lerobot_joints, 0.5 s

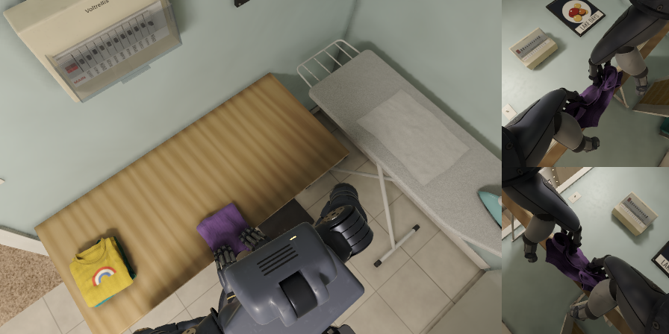R joints 20 35 -117 112 -79 -95 97, 258 -67 -13, 74 7 -67, 62 30 72, 74, tips 15 3 125, 21 93 125, 4 92 125, -12 91 122, -27 89 109. L joints 26 31 -122 112 -75 -93 98, 264 34 -14, 73 -16 -67, -59 37 -72, 69, tips 15 -7 125, 21 -91 125, 4 -91 125, -13 -89 121, -28 -90 109. Torso joints 742. Base. Camera 80 71 1266, 30 -24 -92, -62 -79 0
{"right_j1.pos": 19.7, "right_j2.pos": 34.5, "right_j3.pos": -117.1, "right_j4.pos": 112.1, "right_j5.pos": -78.8, "right_j6.pos": -95.3, "right_j7.pos": 97.4, "right_grip.pos": 77, "right_thumb_x.pos": 15.4, "right_thumb_y.pos": 3.2, "right_thumb_z.pos": 124.9, "right_index_x.pos": 21.3, "right_index_y.pos": 92.5, "right_index_z.pos": 125.1, "right_middle_x.pos": 4.2, "right_middle_y.pos": 91.9, "right_middle_z.pos": 125.5, "right_ring_x.pos": -12.1, "right_ring_y.pos": 90.8, "right_ring_z.pos": 121.7, "right_little_x.pos": -26.8, "right_little_y.pos": 89.0, "right_little_z.pos": 109.2, "left_j1.pos": 26.2, "left_j2.pos": 30.9, "left_j3.pos": -122.4, "left_j4.pos": 111.5, "left_j5.pos": -75.4, "left_j6.pos": -92.9, "left_j7.pos": 97.6, "left_grip.pos": 71, "left_thumb_x.pos": 15.3, "left_thumb_y.pos": -7.3, "left_thumb_z.pos": 124.8, "left_index_x.pos": 20.6, "left_index_y.pos": -90.6, "left_index_z.pos": 125.2, "left_middle_x.pos": 3.5, "left_middle_y.pos": -91.1, "left_middle_z.pos": 125.5, "left_ring_x.pos": -12.7, "left_ring_y.pos": -88.5, "left_ring_z.pos": 121.4, "left_little_x.pos": -27.5, "left_little_y.pos": -89.8, "left_little_z.pos": 108.9, "t1.pos": 742.3, "forward.pos": 0.0, "left.pos": 0.0, "turn_left.pos": 0.0}

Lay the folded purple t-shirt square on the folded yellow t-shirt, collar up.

{"right_j1.pos": 18.6, "right_j2.pos": 32.4, "right_j3.pos": -115.9, "right_j4.pos": 103.8, "right_j5.pos": -87.5, "right_j6.pos": -97.6, "right_j7.pos": 98.7, "right_grip.pos": 64, "right_thumb_x.pos": 15.4, "right_thumb_y.pos": 3.3, "right_thumb_z.pos": 125.0, "right_index_x.pos": 21.1, "right_index_y.pos": 90.3, "right_index_z.pos": 125.8, "right_middle_x.pos": 3.2, "right_middle_y.pos": 90.3, "right_middle_z.pos": 125.5, "right_ring_x.pos": -12.1, "right_ring_y.pos": 91.2, "right_ring_z.pos": 121.7, "right_little_x.pos": -27.1, "right_little_y.pos": 92.2, "right_little_z.pos": 108.1, "left_j1.pos": 23.6, "left_j2.pos": 29.7, "left_j3.pos": -119.8, "left_j4.pos": 103.7, "left_j5.pos": -85.1, "left_j6.pos": -93.7, "left_j7.pos": 98.9, "left_grip.pos": 74, "left_thumb_x.pos": 15.2, "left_thumb_y.pos": -3.5, "left_thumb_z.pos": 124.2, "left_index_x.pos": 21.7, "left_index_y.pos": -89.0, "left_index_z.pos": 125.6, "left_middle_x.pos": 4.5, "left_middle_y.pos": -89.7, "left_middle_z.pos": 125.2, "left_ring_x.pos": -12.7, "left_ring_y.pos": -90.8, "left_ring_z.pos": 121.4, "left_little_x.pos": -27.6, "left_little_y.pos": -90.0, "left_little_z.pos": 108.3, "t1.pos": 741.8, "forward.pos": 0.2, "left.pos": 0.0, "turn_left.pos": 0.0}
